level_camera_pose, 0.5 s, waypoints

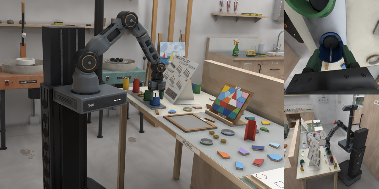R 113 514 1825, 1 100 0, 92 -1 40, 55. Base. Camera 1426, 1 27 96, 100 -5 0
R528629706501600500592499540055 B500500500

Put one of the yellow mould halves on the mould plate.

R528628706501600500592499540066
